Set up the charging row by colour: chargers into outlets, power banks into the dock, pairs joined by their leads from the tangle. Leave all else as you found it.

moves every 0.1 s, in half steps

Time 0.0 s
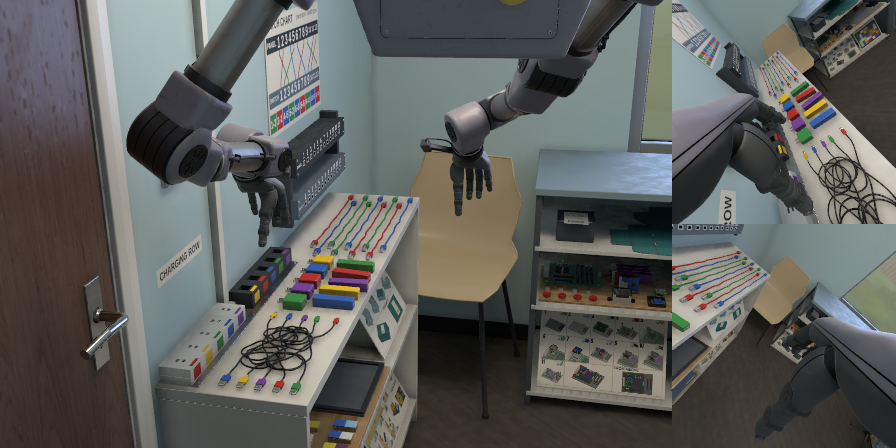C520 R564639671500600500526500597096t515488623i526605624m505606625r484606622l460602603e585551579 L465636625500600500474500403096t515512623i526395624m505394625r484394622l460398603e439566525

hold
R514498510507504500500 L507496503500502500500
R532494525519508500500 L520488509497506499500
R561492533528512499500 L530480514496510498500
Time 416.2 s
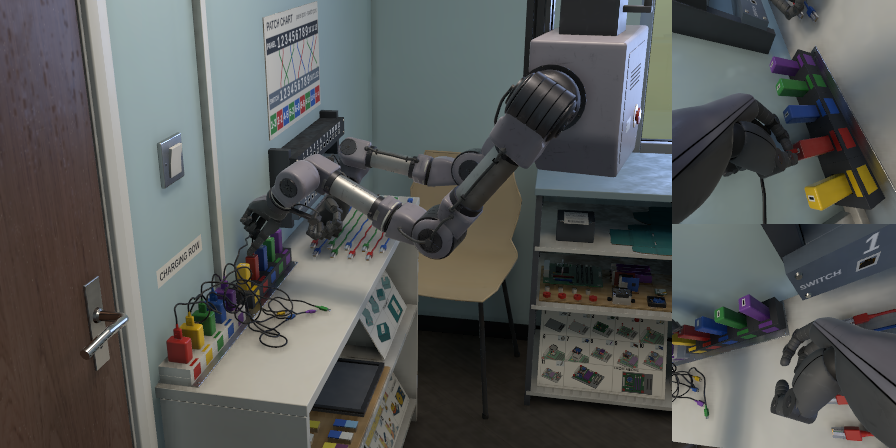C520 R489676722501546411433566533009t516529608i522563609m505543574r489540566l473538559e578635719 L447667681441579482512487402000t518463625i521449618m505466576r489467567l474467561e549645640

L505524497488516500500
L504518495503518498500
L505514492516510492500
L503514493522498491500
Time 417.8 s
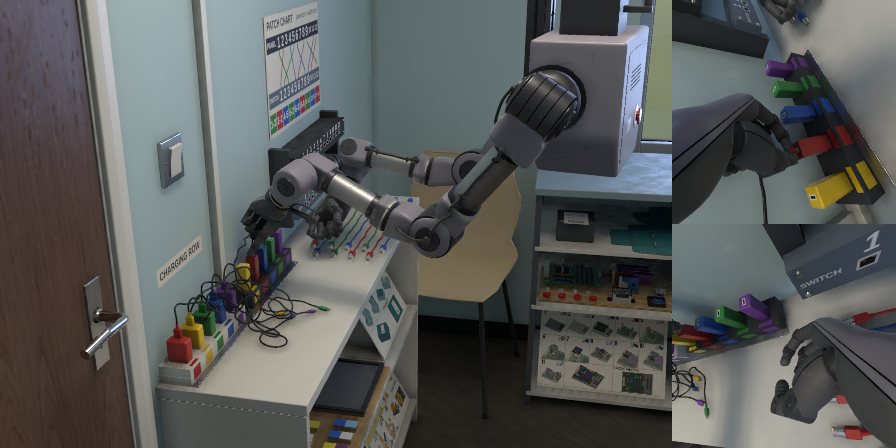C520 R489676722501545411433566533009t516529608i522563609m505543574r489540566l473538559e578635719 L447667681441579484506484401000t518462625i521449619m505466576r489467567l474467561e547644640

L500500500498500501500
hold
hold
Lt505489495i500500501
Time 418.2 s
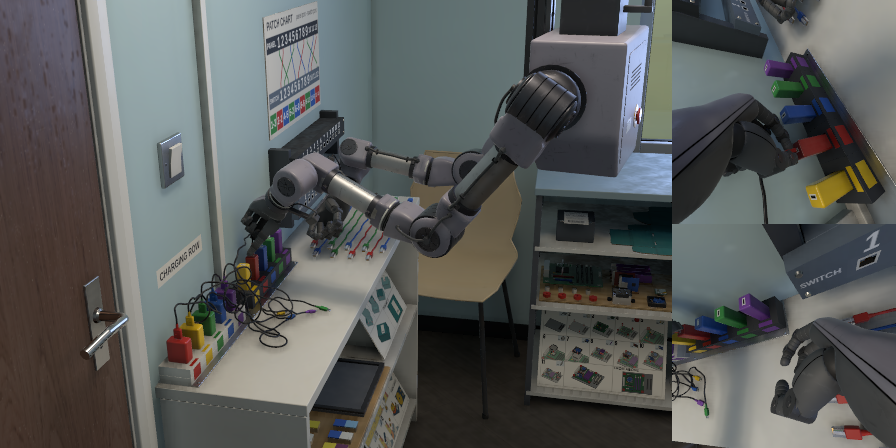C520 R489676722501545411433566533009t516529608i522563609m505543574r489540566l473538559e578635719 L447667681440579483506484402000t518462625i521449619m505466576r489467567l474467561e547644641

Lt507512500i502479506
Lt508516499i502477507
Lt507520499i502477505
Lt499504500i502481502
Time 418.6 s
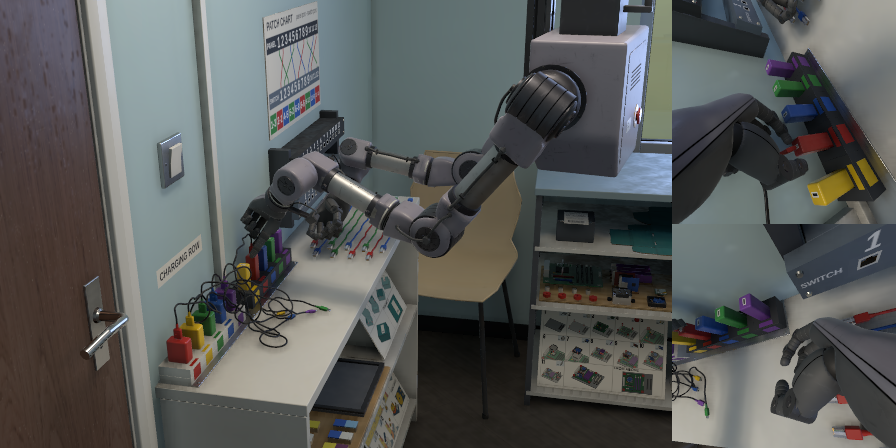C520 R489676722501545411433566533009t516529608i522563609m505543574r489540566l473538559e578635719 L447666681440578483506484402015t527479624i522433624m505466577r489467567l474467561e547644641

Lt495493501i501484501
Lt495489501i500503500
Lt497493500i499516500
hold
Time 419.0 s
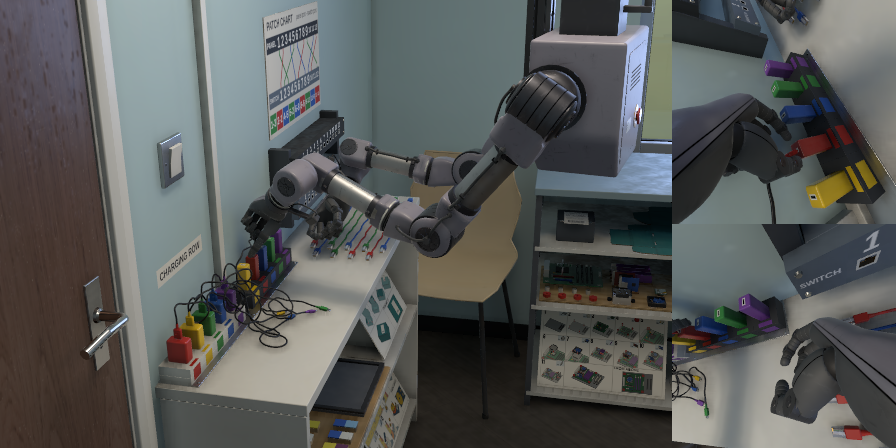C520 R489676722501545411433566533009t516529608i522563609m505543574r489540566l473538559e578635719 L447667681440579483506484402006t521469625i522432625m505466576r489467567l474467561e547644641

Li499511499
Lt500499500
Li500504500
Lt499498501i499505500
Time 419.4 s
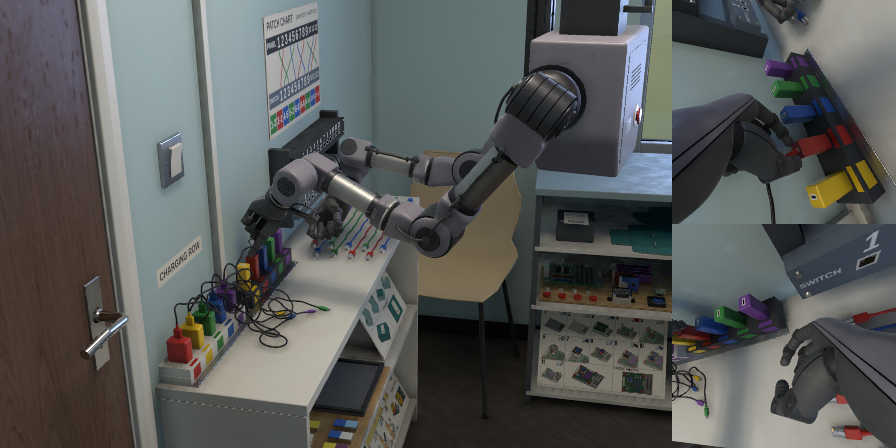C520 R489676722501545411433566533009t516529608i522563609m505543574r489540566l473538559e578635719 L447667681440578483506484402002t521469625i522438625m505466576r489467567l474467561e547644641

L500500500t499497501i499506500
L500494500t499496500
L499488498t500496499i500503499
L499482498t501497498i500501498
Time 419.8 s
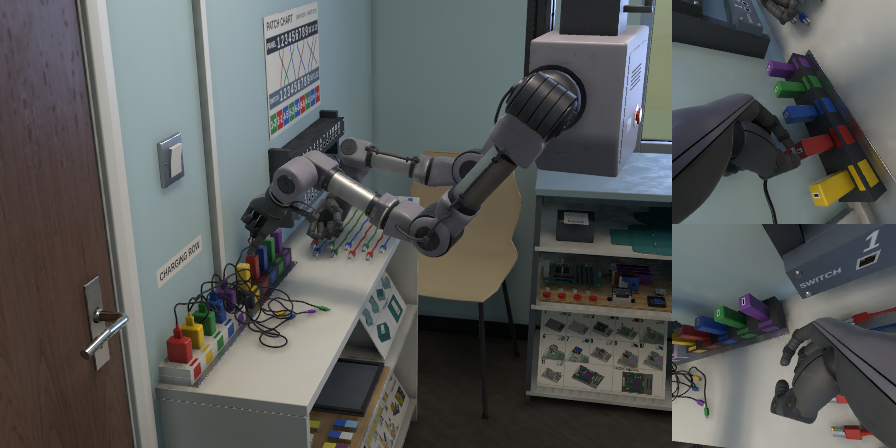C520 R489676722501545411433566533009t516529608i522563609m505543574r489540566l473538559e578635719 L447665681440579483506484402000t520465625i521443625m505466576r489467567l474467561e547643641

L499482498t501501499i500497499
Lt501504499i501494499
Lt500505500i500495500
L500500500t500502501i500499501
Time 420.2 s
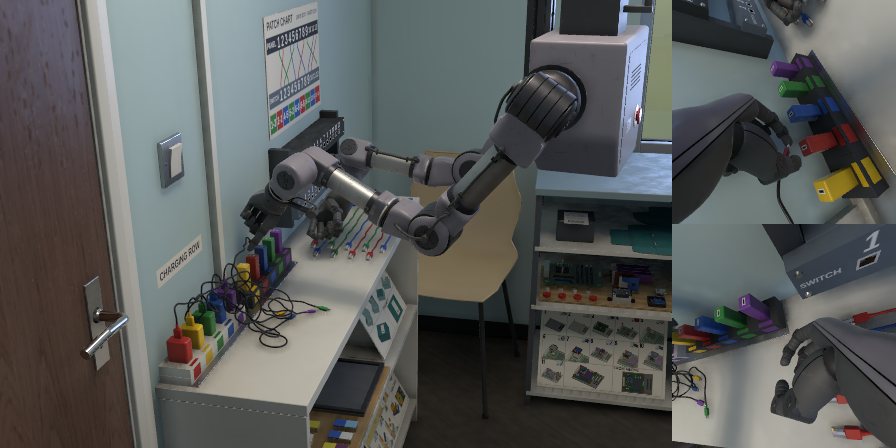C520 R489676722501545411433566533009t516529608i522563609m505543574r489540566l473538559e578635719 L447663681440578483506484402003t521469624i522438624m505466576r489467567l474467561e546643641

hold
hold
Lt500499500
Li500501500
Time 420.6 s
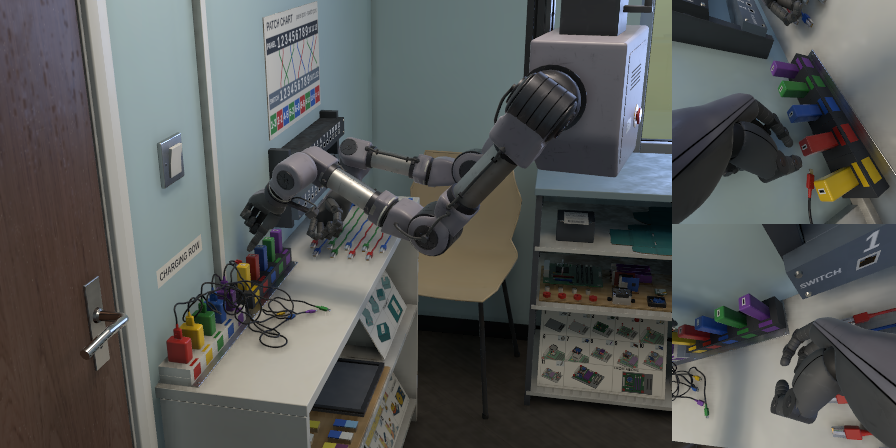C520 R489676722501545411433566533009t516529608i522563609m505543574r489540566l473538559e578635719 L447663681440578483506484402001t521469625i522439625m505466576r489467567l474467561e546643641

hold
hold
hold
Li500500501
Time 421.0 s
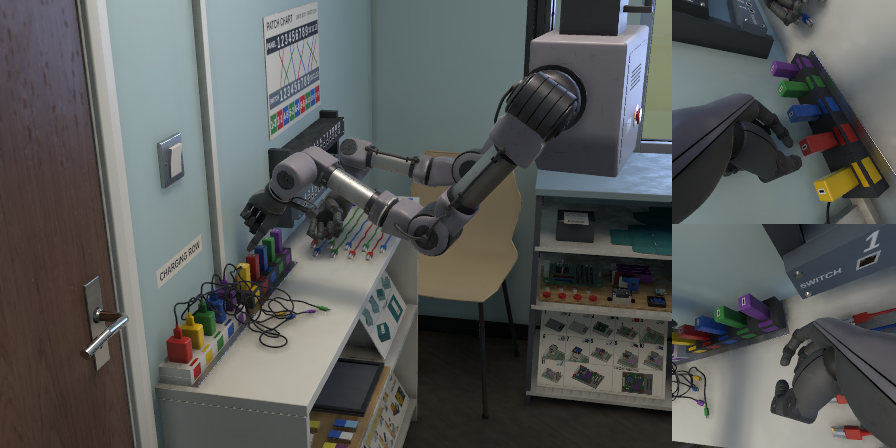C520 R489676722501545411433566533009t516529608i522563609m505543574r489540566l473538559e578635719 L447663681440578483506484402001t521468625i522440625m505466576r489467567l474467561e546643641

hold
hold
hold
L500498500
L502488496
